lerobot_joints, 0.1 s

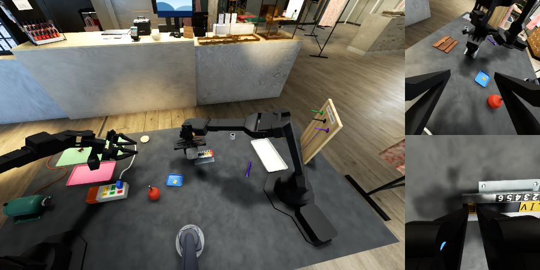R joints 52 31 79 2 72 -124, 351 -84 47, -5 0 -100, -8 -100 1, 11. L joints 28 -2 116 66 54 99, 344 148 197, 0 -84 -54, -96 -16 24, 66. Camera -83 -22 668, 65 -19 -73, -27 -96 0
{"right_j1.pos": 52.2, "right_j2.pos": 31.5, "right_j3.pos": 78.5, "right_j4.pos": 2.0, "right_j5.pos": 71.7, "right_j6.pos": -123.9, "right_grip.pos": 17, "left_j1.pos": 28.0, "left_j2.pos": -2.2, "left_j3.pos": 116.4, "left_j4.pos": 65.7, "left_j5.pos": 54.5, "left_j6.pos": 99.0, "left_grip.pos": 100}

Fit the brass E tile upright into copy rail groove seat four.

{"right_j1.pos": 52.2, "right_j2.pos": 31.4, "right_j3.pos": 78.7, "right_j4.pos": 2.0, "right_j5.pos": 71.6, "right_j6.pos": -123.9, "right_grip.pos": 13, "left_j1.pos": 28.0, "left_j2.pos": -2.2, "left_j3.pos": 116.4, "left_j4.pos": 65.7, "left_j5.pos": 54.5, "left_j6.pos": 99.0, "left_grip.pos": 100}
